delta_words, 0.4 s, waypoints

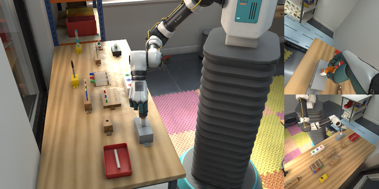R -2 679 848, 1 100 -1, 1 -1 -100, 14, tips 15 31 124, 23 60 125, 6 59 126, -10 41 57, -22 41 52. Base. Camera 804, -1 57 82, 100 1 0

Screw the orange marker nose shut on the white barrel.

R left 1 away 2 cw 47 close 13t503520494i498490497m500490496r500502499l500500500 B500500500
